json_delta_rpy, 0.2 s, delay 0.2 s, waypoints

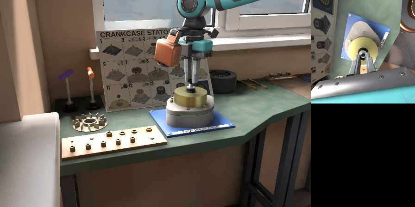R 626 -180 144, 0 0 -100, -84 55 0, 16. Base. Camera 611 691 396, 14 -92 -36, -99 -15 -1

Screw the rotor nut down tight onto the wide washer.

{"arm": {"position": {"x": 0.9, "y": -0.5, "z": -10.3}, "rotation": {"roll": 0.3, "pitch": -0.3, "yaw": -0.9}, "grip": 0.00}, "base": {"forward": -0.1, "left": 0.0, "turn_left": 0.0}}
